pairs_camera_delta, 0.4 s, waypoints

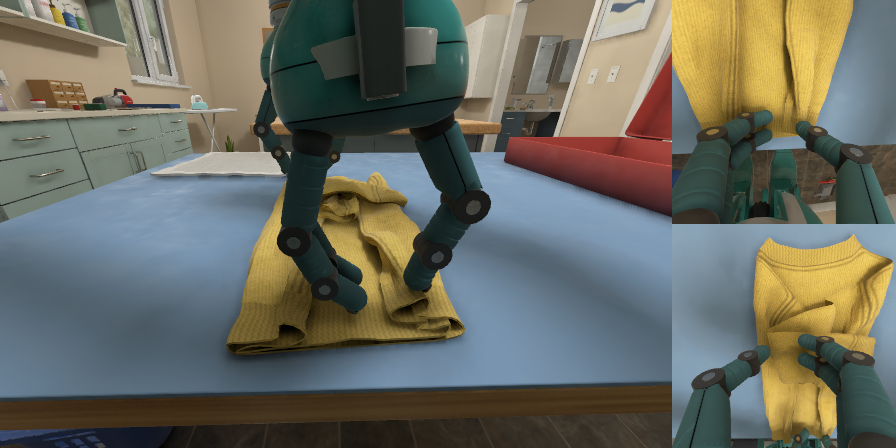R -42 -85 361, 1 91 40, 100 -4 8, 30, tips 0 -24 145, 12 23 147, -12 23 146. L 30 31 170, 14 91 40, 99 -14 -2, 25, tips 0 22 146, 12 -20 146, -12 -20 146. Base. Head 0 24. Camera 131, 0 -91 -41

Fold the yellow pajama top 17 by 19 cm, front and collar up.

R: position x=-3 y=-1 z=-1 rotation rx=+0.5 ry=-0.4 rz=-0.2 thumb thumb_x=+0 thumb_y=-1 thumb_z=-1 index index_x=+0 index_y=+0 index_z=+0 middle middle_x=+0 middle_y=+0 middle_z=+0 | L: position x=-15 y=+2 z=-1 rotation rx=+0.0 ry=-1.6 rz=+3.8 grip=-1 thumb thumb_x=+0 thumb_y=+0 thumb_z=+0 index index_x=+0 index_y=+0 index_z=+0 middle middle_x=+0 middle_y=+0 middle_z=+0 | base forward=+0 left=+0 turn_left=+0.0 | head pan=-0.1 tilt=-0.1
